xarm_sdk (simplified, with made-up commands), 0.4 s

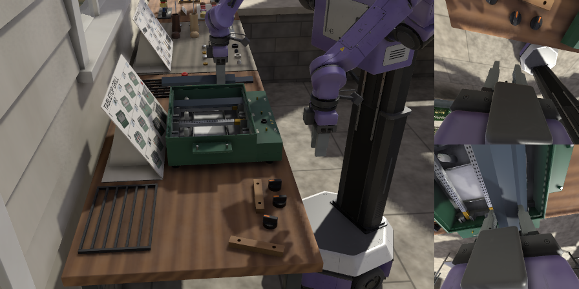R 507 -166 206, 0 0 -100, -40 -92 1, 48. L 478 351 197, 0 0 -100, -39 -92 0, 32. Base. Camera 1127 1092 814, -36 -76 -53, -90 44 -2
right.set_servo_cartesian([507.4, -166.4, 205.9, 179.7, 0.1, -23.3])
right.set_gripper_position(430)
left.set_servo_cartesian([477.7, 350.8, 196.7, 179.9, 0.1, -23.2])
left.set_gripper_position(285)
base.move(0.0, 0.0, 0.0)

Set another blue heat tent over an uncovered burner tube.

right.set_servo_cartesian([532.9, -31.1, 193.6, 180.1, 0.0, -23.2])
right.set_gripper_position(339)
left.set_servo_cartesian([477.6, 350.8, 196.7, 179.9, 0.1, -23.2])
base.move(-0.2, 0.0, 0.0)
